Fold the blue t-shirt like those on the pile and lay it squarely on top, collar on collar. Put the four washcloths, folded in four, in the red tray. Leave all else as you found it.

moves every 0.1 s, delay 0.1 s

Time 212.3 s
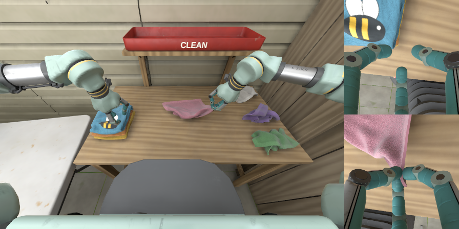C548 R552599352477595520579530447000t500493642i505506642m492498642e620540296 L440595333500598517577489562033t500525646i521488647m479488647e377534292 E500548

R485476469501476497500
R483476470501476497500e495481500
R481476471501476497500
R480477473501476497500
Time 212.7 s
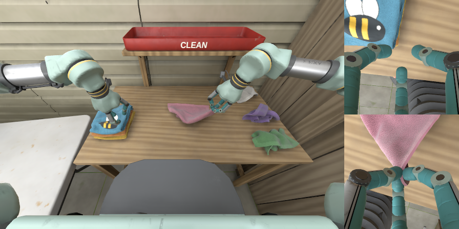C548 R547592342476596515591528471000t500493642i505506642m492498642e620535294 L440595333500598517577489562033t500525646i521488647m479488647e377534292 E500548

R480478476501476497500
R480479479501476497500
R481480482501475498500
R481481485501475499500
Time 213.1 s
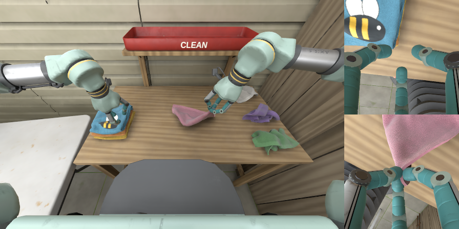C548 R541585335476596510597525496000t500493642i504506642m492498642e618529295 L440594333500598517577489562033t500525646i521488647m479488647e377534292 E500548

R481483487501476500500
R481484489501476500500
R482485491501478500500
R484487492501480500500
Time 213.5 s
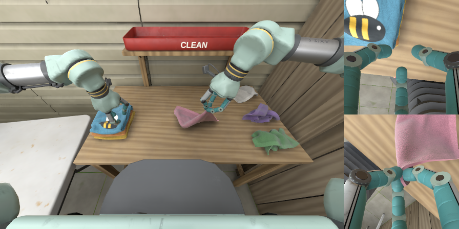C548 R535580331474597504594524523000t500493642i504506642m492498642e614525297 L440594333500598517577489562033t500525646i521488647m479488647e377534292 E500548

R487490494501484500500
R490493496501488500500
R494495498500493500500
hold
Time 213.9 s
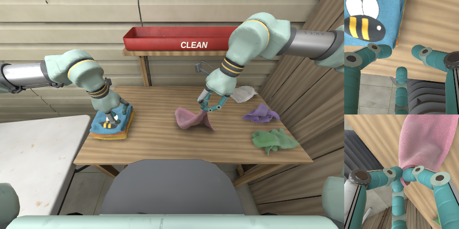C548 R531577329474597501589524539000t500493642i504507642m491498642e610523300 L441594333500598517577489562033t500525646i521488647m479488647e377534292 E500548

hold
hold
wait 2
R500496498e499496500 L500496499e501497502
R500491499e499491500 L500490499e501492502
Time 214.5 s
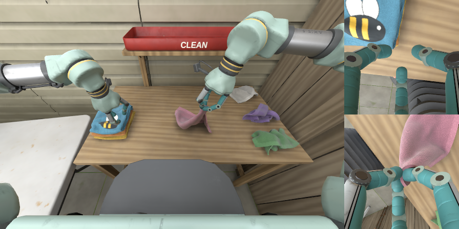C548 R530576329474597500588524541000t500493642i504507642m491498642e609523300 L440594333500598517577489562033t500525646i521488647m479488647e377534292 E500548

R500483499e499484501 L501483499e501484502
R501475499e499478501 L501475499e501478502
R501468498e499472500 L501468499e501472501
R501467498e499471500 L500467499e501471501
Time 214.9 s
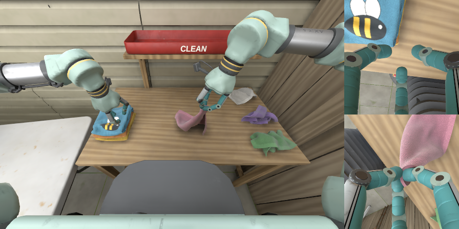C548 R530576329474597500588524541000t500493642i504507642m491498642e609523300 L441594333500598517577489563033t500525646i521488647m479488647e377534292 E500548

R500467499e499471501 L500467499e501471501
R500469499e499472501 L500469499e501472501
R500470499e499473501 L500470499e501473501
R500473499e499474501 L500473499e501474502
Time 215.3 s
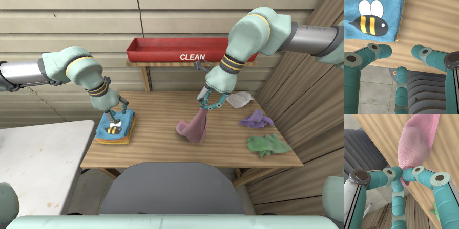C548 R530575329474597500588524541000t500493642i504507642m491498642e609523300 L440593333500598517577489563033t500525646i521488647m479488647e377534292 E500548

R500473499e499474501 L501473499e501474502
R500472499e499474501 L501472499e501474502
R500473498e499475502 L501473498e501475502
R500472498e499474502 L500472498e501473502
